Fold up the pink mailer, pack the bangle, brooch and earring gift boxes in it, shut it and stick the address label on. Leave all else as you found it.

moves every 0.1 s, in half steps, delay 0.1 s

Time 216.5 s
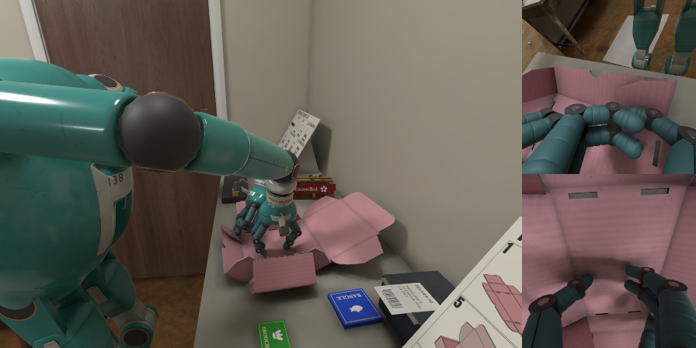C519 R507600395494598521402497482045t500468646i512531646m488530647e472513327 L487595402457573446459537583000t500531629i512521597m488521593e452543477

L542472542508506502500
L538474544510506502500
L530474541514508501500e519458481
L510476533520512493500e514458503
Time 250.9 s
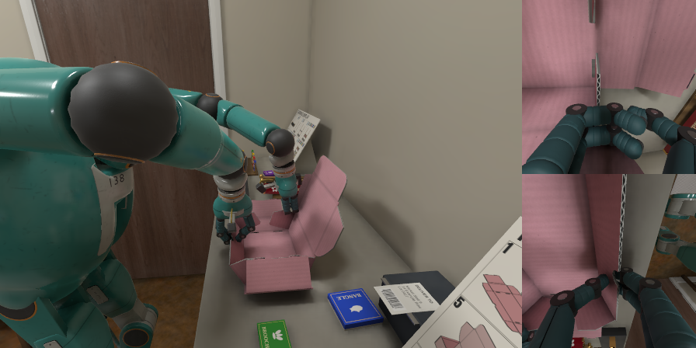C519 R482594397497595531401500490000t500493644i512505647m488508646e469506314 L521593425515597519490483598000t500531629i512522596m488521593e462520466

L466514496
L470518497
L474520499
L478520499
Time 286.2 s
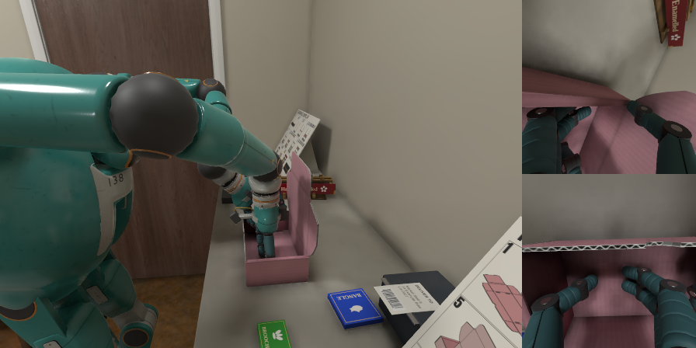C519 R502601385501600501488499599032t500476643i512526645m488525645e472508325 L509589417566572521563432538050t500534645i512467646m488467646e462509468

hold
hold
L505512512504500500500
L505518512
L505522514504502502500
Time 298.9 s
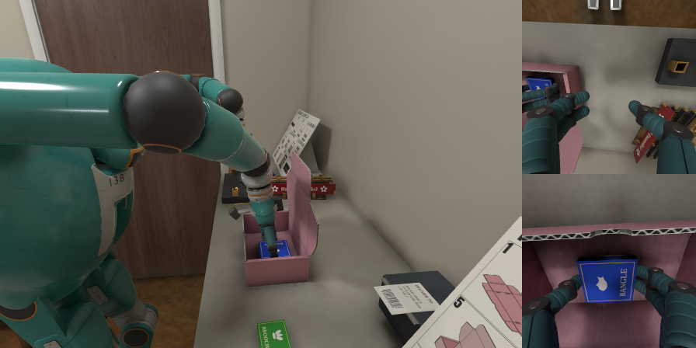C519 R505600393516599503490499599069t500455646i512542646m488542647e473507329 L489570443518598493492508599055t500537646i512465647m488464646e443503512

Ri500493500m500490499
Rt500509499i500495500m500493499 L502500504t500504500i500496500m500496501
R500508498t500503500i500498500m500498500 L505500524500498502500t500506500i500493500m500494501
Rt500499500i500501500m500501500 L508500548t500506500m500494500
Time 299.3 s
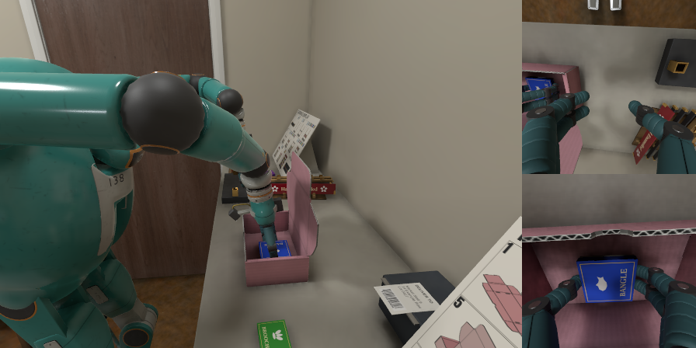C519 R505600393517599504490498599070t500455645i512542646m488542647e473508329 L489570443517598493492508599056t500537646i512464647m488464646e443504512

Rt500498500i500502500m500502500 L512500577502496504500i500496500
R500504498t500497500i500504501m500503500 L513502595502494506500
R498486498t500496500i500505501m500504500 L513502603502494508500
R496460498t500494500i500510501m500507500 L513500603502494508500
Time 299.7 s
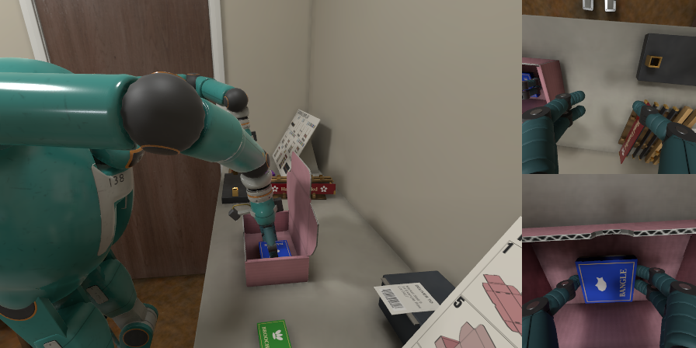C519 R506600393517599503490498599074t500452645i512542645m488543647e473508329 L491570458514599494488507599067t500543646i512458647m488458646e436503519

R496430500t500497500i500507501e496450492 L513500601504494506500e465486526
R494414496i500504500e495440488 L513502601504494506500
R493416484500500502500e489444475 L513502601502494506500
R496428468500500504500 L511504603502494508500
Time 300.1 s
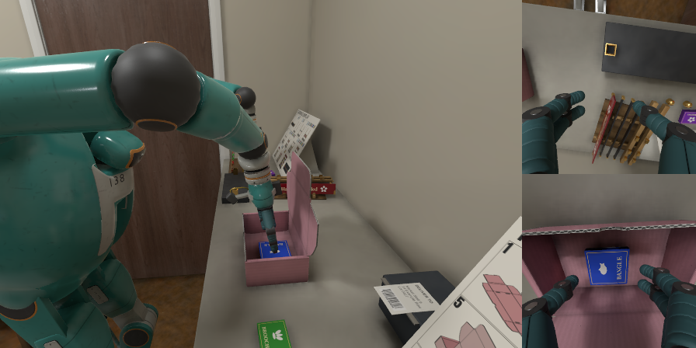C519 R505587392517598502490499600085t500448645i512551647m488550647e472498326 L494570481510599496483505598067t500543646i512458647m488458646e428501525

R499454442500500506500 L513502603504494506500
R498488416498500508500 L513504601504494506500
R501502406498500508500 L513502601504494506500
R501502406500500510500 L513502603502494506500
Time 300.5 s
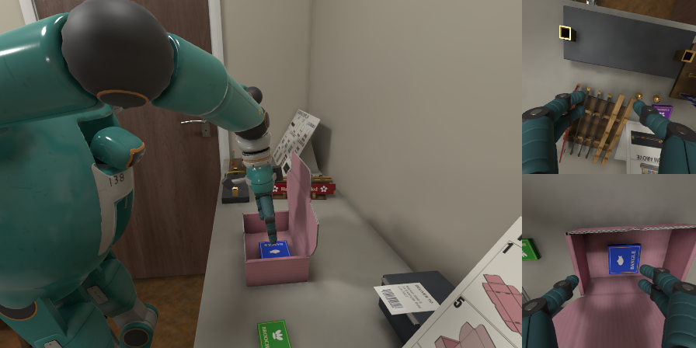C519 R504577380514599502490499600085t500448645i512551646m488550647e468492315 L497571503504600498479503598067t500543646i512458647m488458646e424501528

R500502408500500510500e469494436 L515506601502496506500
R498502408500500508500e469492442 L519510599504496506500
R500502408500500508500 L523522595
R501504406498500508500 L530528590
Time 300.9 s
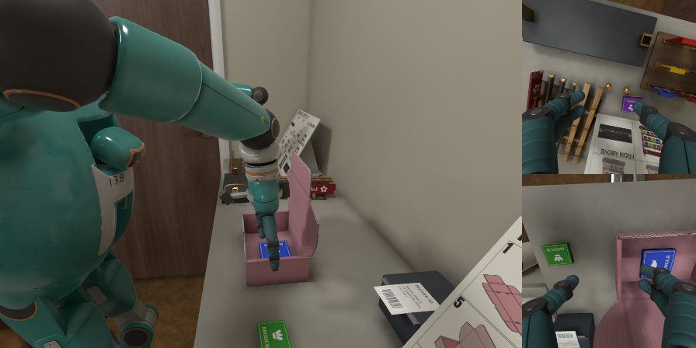C519 R504577360508600502490499599085t500448645i512551646m488550647e461491300 L500572525500600499475501597067t500543646i512458647m488458646e426504527

R501502406498500508500 L527526569
R500506410500500508500 L518520547
R500526424500500506500 L509510524
R499548440498500506500e489516485
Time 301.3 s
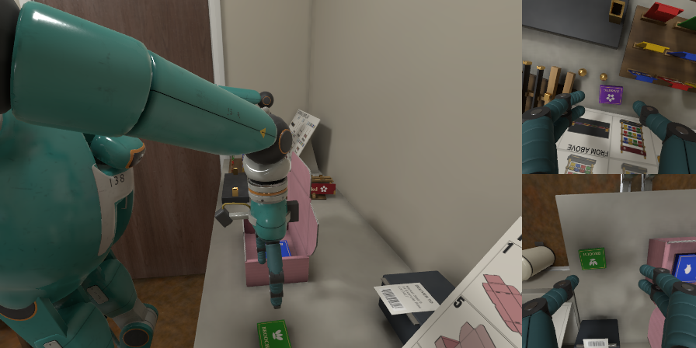C519 R504578340502600501490499599085t500448645i512551646m488550647e454492289 L505577541499600499475500597067t500543646i512458647m488458646e434510521

R500552468e502518498
R502542492e506518504
R500528500500500500500e506514502
hold
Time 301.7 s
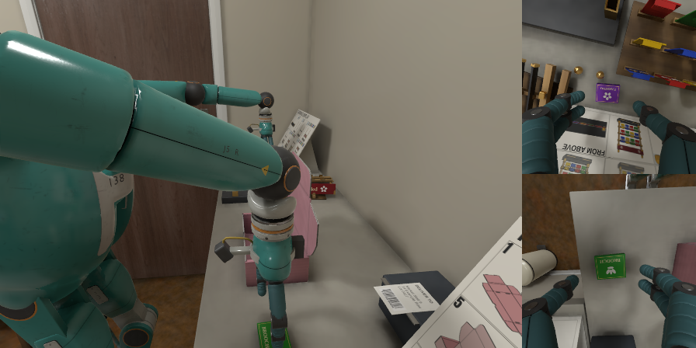C519 R503588331499600500490500599085t500448645i512551646m488550647e453496288 L505578542499600500475500597067t500543646i512458647m488458646e435510520

hold
hold
hold
hold
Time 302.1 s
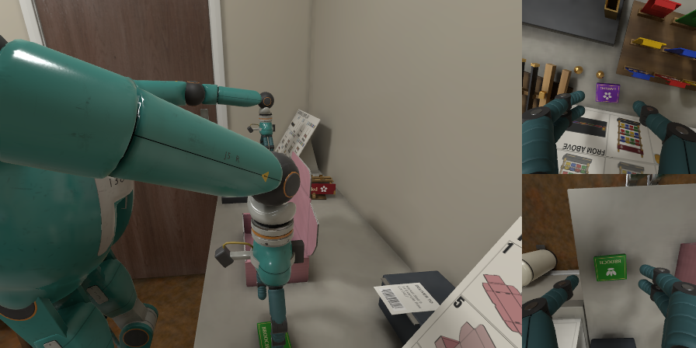C519 R504589331500600500490499599085t500448645i512551646m488550647e453497288 L506577542500600500475500597067t500543646i512458647m488458646e435510520

R500514500t500506500i500494500m500495500
R500530500500498500500
R498544502500496500500t500505500i500497500m500498500
R498552502500494500500t500512499i500492500m500492500
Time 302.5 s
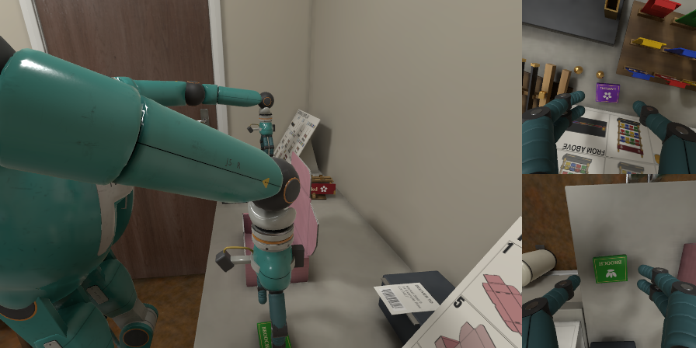C519 R504592331500600501489499599078t500452645i512547646m488547646e454498288 L505578542500600500475500597067t500543646i512458647m488458646e435510520

R500544500t500498500i500498500m500498500
R500530500500498500500t500507500i500490500m500491500
R500514502t500496500i500502500m500502500
R500506500t500498500
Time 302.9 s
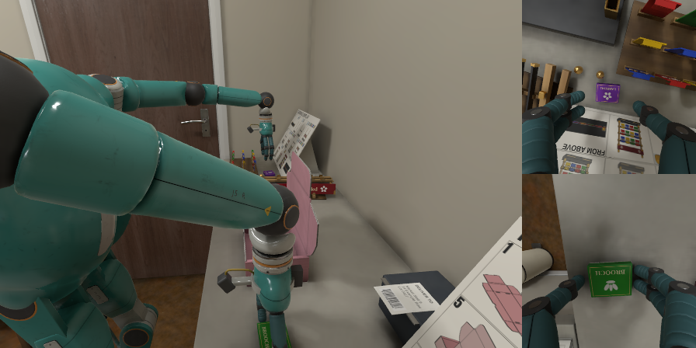C519 R504601332499600501486499599069t500456645i512542646m488543647e455503290 L506578542500600500475500597067t500543646i512458647m488458646e435510520

Rm500504500
Rm500504500
Rt500505500i500495500m500496500
Rm500495500
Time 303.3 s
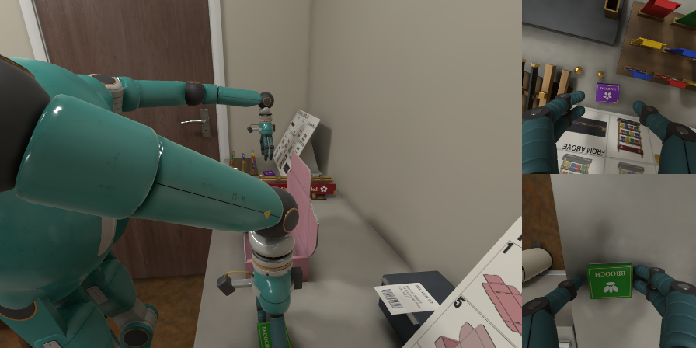C519 R504601332500600501486499599071t500455645i512544646m488542646e455504289 L505578542500600500475500597067t500543646i512458647m488458646e435510520

hold
Rt500505500i500495500m500495500
Rt500505500i500495500m500495500
Rt500505500
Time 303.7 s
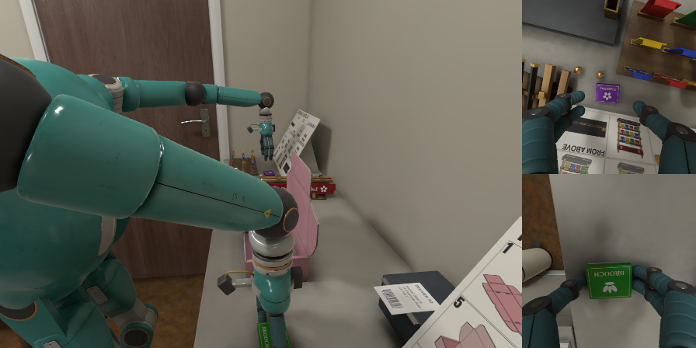C519 R504601332500600501486499599063t500459645i512540646m488539646e455504290 L505578542500600500475500597067t500543646i512458647m488458646e435510520

Rt500505500i500495500m500495500
Rt500501500i500495500
Ri500499500m500499500
Rt500505499i500497500m500497500
Rt500510499i500494500m500494500
Rt500513498i500492499m500492499
Rt500511498
Rt500512498i500490499m500490499
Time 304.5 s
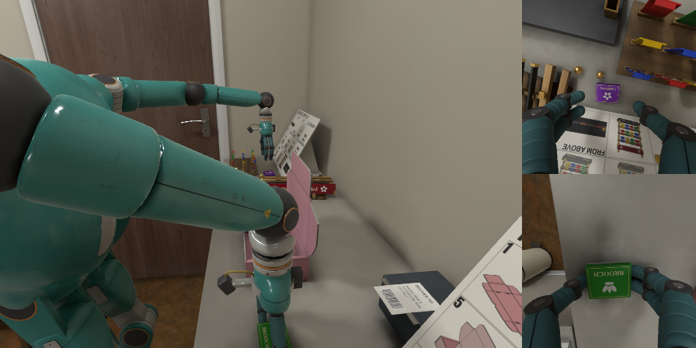C519 R504601332500600501486499599055t500464645i512536646m488536646e455504290 L505578542500600500475500597067t500543646i512458647m488458646e435510520

hold
Rt500511498
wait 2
R500478504
R500450510e498468500
R501418520e494452500
R499406530e494452502
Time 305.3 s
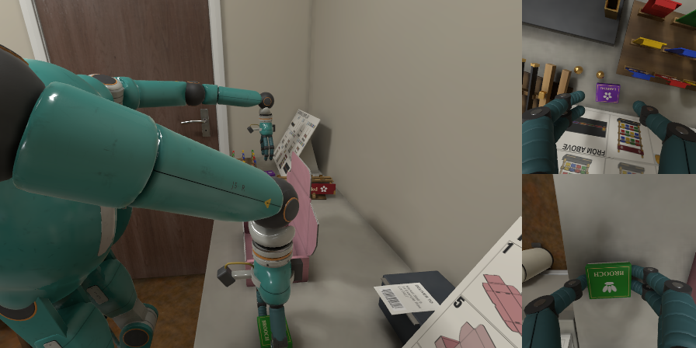C519 R504596333500600501486499599055t500464645i512536647m488536646e455500289 L506577542500600500475500597067t500543646i512458647m488458646e435510520

R500414550
R501436572
R503464594
R503488606500502500500
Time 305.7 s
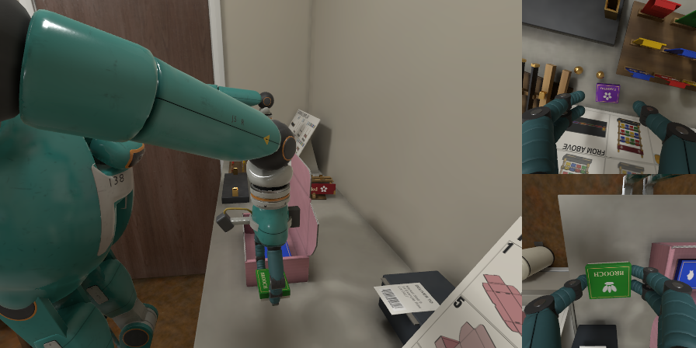C519 R504578343500600501486499599055t500464645i512536647m488536646e456492292 L505578542500600500475500597067t500543646i512458647m488458646e435510520

R501502608500504500500e544502574
R503502608e542500580
R503500608500502500500e538506584
R501504608500502500500e532512586
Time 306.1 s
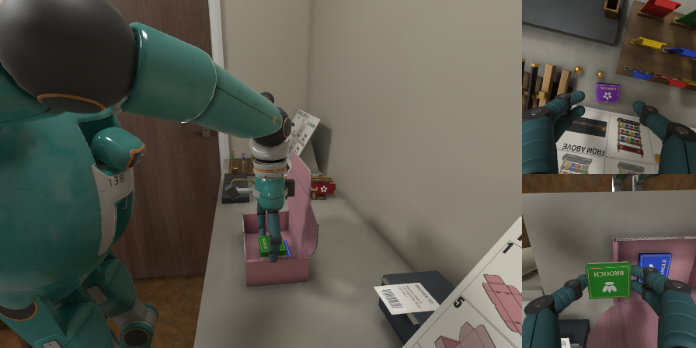C519 R504577367500600500488499599055t500464645i512536647m488536646e466492308 L506577542500600500475500597067t500543646i512458647m488458646e435510520

R503510606e528516587
R505528596500502500500e524526585
R507562564e517544565
R509586528e508554538
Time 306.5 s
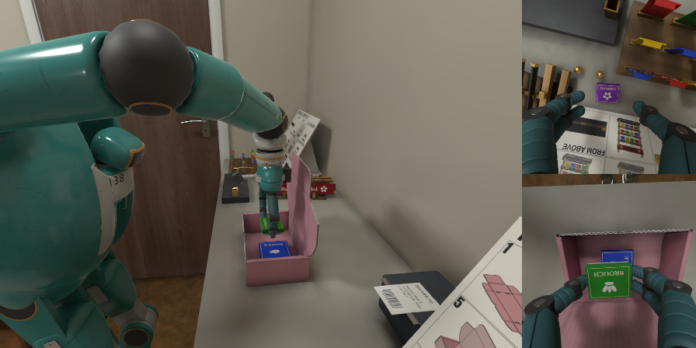C519 R505580390499600500490500599055t500464645i512536647m488536646e472496327 L505578542499600500475500597067t500543646i512458647m488458646e435510520

R508580506502500498500e503548518
R504558500
R500530498
hold
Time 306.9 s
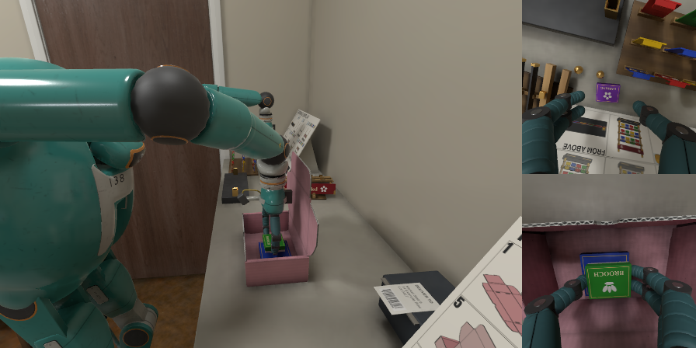C519 R506596394499600501490499599055t500464645i512536647m488536646e473506334 L506577542500600500475500597067t500543646i512458647m488458646e435510520

hold
hold
R500502500t500508499i500493499m500493499 L504512500
Rt500503500i500498500m500498500 L506526500
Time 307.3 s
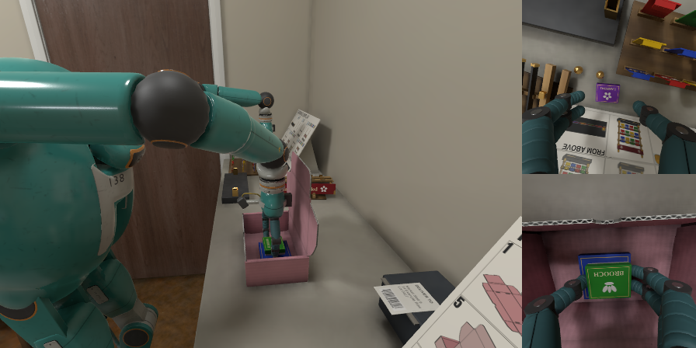C519 R506596393500600501490499599055t500464645i512536647m488536646e473507333 L505578542500600500475500597067t500543646i512458647m488458646e435510520

Rt500499500i500501500m500501500 L508538502500502500500
R500498500t500498500i500502500m500502500 L512546503500504500500
R498478500t500497500i500503500m500503500 L512552503
R496450498t500496500i500504500m500504500 L510550502500502500500
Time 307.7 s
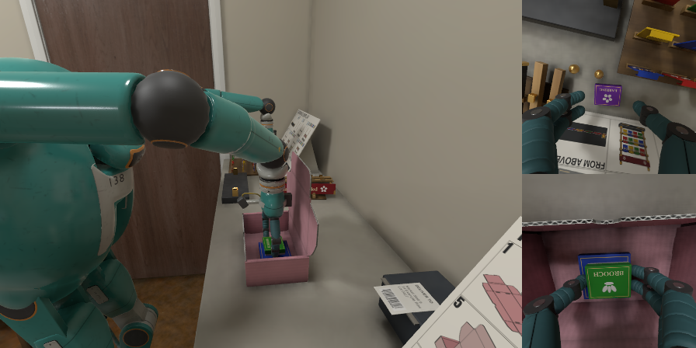C519 R506596394500600501490499599058t500462645i512537647m488537646e473507333 L507585542499600500476500597067t500543646i512458647m488458646e439515516

R494420494t500494500i500506500m500506500 L504548502500502500500
R493406486e491440476 L500550500
R496416458i500503500m500503500e486442455 L500542498
R499432428 L500528496
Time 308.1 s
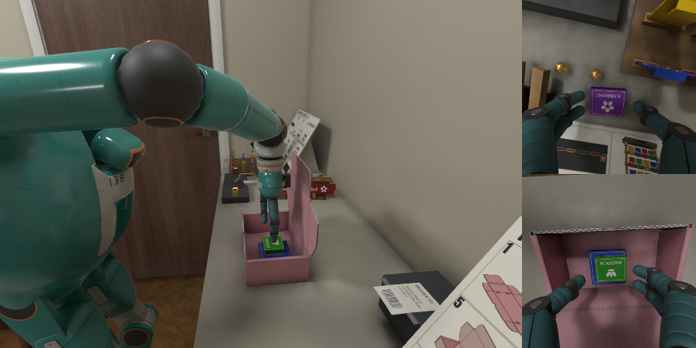C519 R505581392500600501490499599068t500457645i512542647m488542647e472498329 L508596543499600500477500597067t500543646i512458647m488458646e445523507

R500452408 L498516500
R505456402
R505462402e466476424
R505464406e463476432 Lm500500501
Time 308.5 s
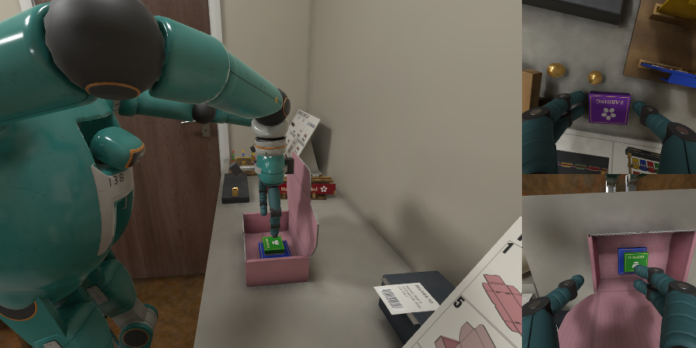C519 R505569373500600501490499599070t500456645i512543647m488543647e467490312 L508600542500600499477500597068t500543646i512458646m488458646e447525503

R504470424e469482446
R502480448
R501490474
R500496492 Lm500501501
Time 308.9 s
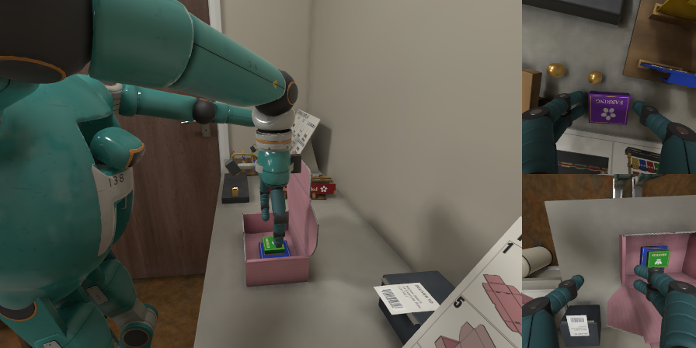C519 R506562357500600501490499599070t500456645i512543647m488543647e460486300 L508600542500600499477501597068t500543646i512458647m488458646e448525503

hold
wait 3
R502500502
R502498502
R502498502
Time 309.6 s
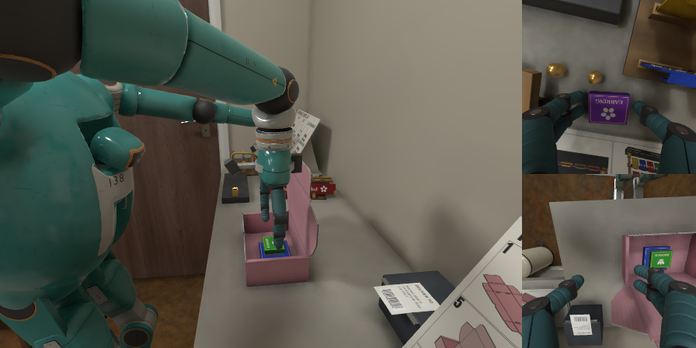C519 R506562356500600500490500599070t500456645i512543647m488543647e459486300 L508599543500600499477501597068t500543646i512458647m488457647e448525503

hold
Lm500502501
hold
Lt500495500i500505500m500505500
hold
Lt500495500i500505500
Lt500495500i500505500m500505500
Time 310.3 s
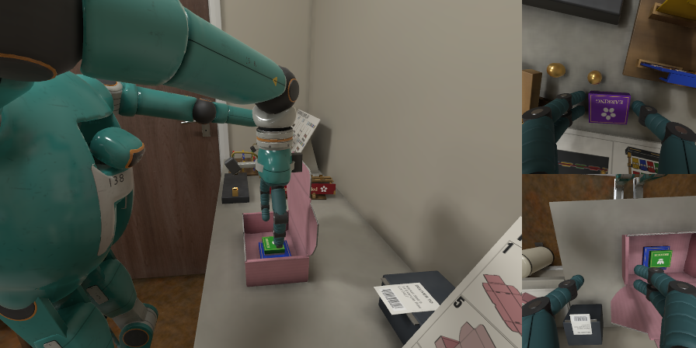C519 R506562356500600500490500599070t500456645i512543647m488543647e460486300 L508599542500600499478501597063t500540646i512461647m488458647e448525503

Lt500495500i500505500
Lt500495500i500505500m500505500
Lt500495500i500505500m500505500
Lt500495500i500505500m500505500
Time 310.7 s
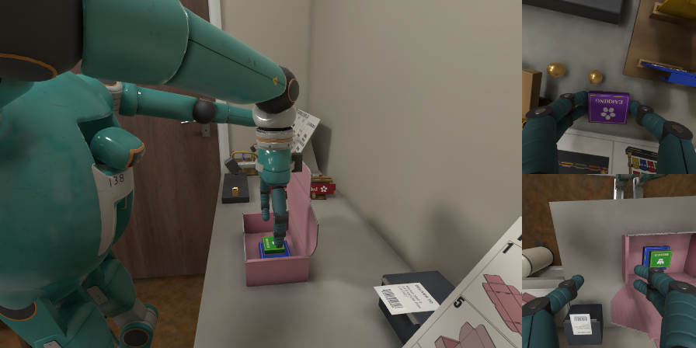C519 R506562356500600500490500599070t500456645i512543647m488543647e460486300 L508599542500600499477501597056t500535646i512464647m488460646e448525503

Lt500499500i500501500m500505500
Lm500505500
Lt500501500m500505500
Lm500505500
hold
Lm500505500
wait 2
Lt500497499i500502500m500502500
Lt500493498i500505499m500505499
Lt500488498i500508499m500508499
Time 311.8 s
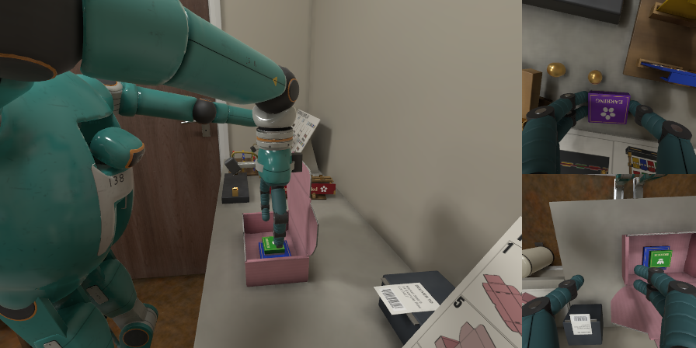C519 R506562356500600500490500599070t500456645i512543647m488543647e460486300 L508599542500600499478501597053t500535646i512465647m488464646e448525503

Lt500489498i500509499m500509499
Li500510499m500509499
Lt500490498i500511499m500510499
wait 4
R502496500504508504500t500509500i500492500m500492500 L502480504e482480531
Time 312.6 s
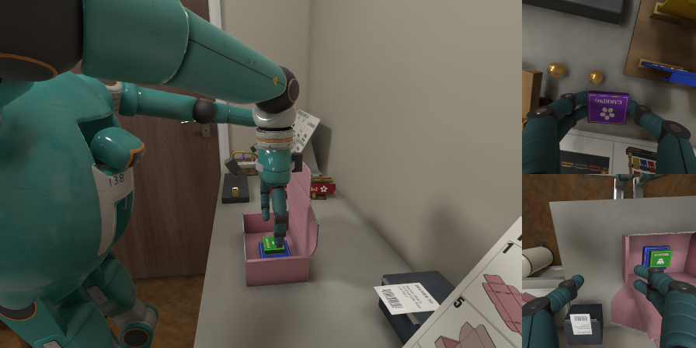C519 R506562356500600500490500599070t500456645i512543647m488543647e460486300 L508600542500600499477501597050t500532645i512465646m488465646e448525503

R502490500508516506500t500512500i500488500m500488500 L502450502e465456560
R502480500512522509500t500512500i500488500m500488500 L498418492
R500478498515528511500t500512500i500488500m500488500 L493406476
R500480498515530513500t500502500i500499500m500499500 L488420453
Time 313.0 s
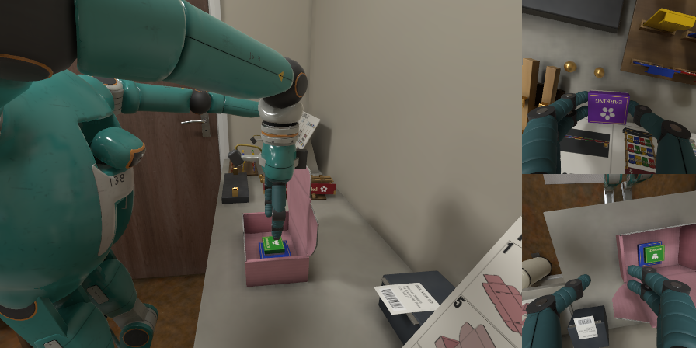C519 R507558356495600508503493600049t500467646i512532647m488532647e459486299 L509587541500600500477500597050t500533645i512466647m488466646e442517513

R502482498513528513500t500509498i500493499m500493499 L483444431
R504480498513526513500t500505500i500495500m500495500 L482462413
R502478498516528511500i500495500m500495500 L483474399500502500500e477470517
R502478498516530511500t500500501i500499500m500499500 L487486391498504500500e492478506
